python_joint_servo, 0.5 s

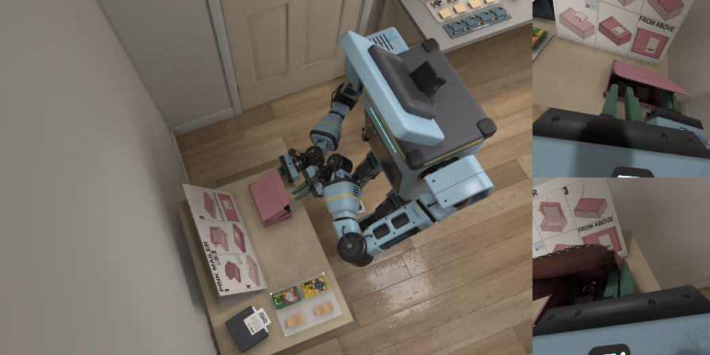R joints 10 19 -40 107 -59 -46 79, 465 -149 81, 98 -4 -20, -5 -100 -6, 1. L joints 76 10 -102 117 11 -105 107, 396 -10 154, 78 2 -63, 4 -100 2, 13. Torso joints 499. Base. Camera 615 459 1576, -9 -38 -92, -93 35 -5
right.servo_j([0.170, 0.338, -0.698, 1.861, -1.027, -0.811, 1.382])
right.gripper.move(0.001)
left.servo_j([1.329, 0.179, -1.783, 2.049, 0.192, -1.839, 1.874])
left.gripper.move(0.013)
torso.move(0.499)
base.move(0.000, 0.000, 0.000)

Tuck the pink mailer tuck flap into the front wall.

right.servo_j([0.175, 0.338, -0.698, 1.860, -1.006, -0.818, 1.365])
right.gripper.move(0.003)
left.servo_j([1.555, 0.118, -1.739, 1.959, 0.679, -1.694, 1.894])
left.gripper.move(0.000)
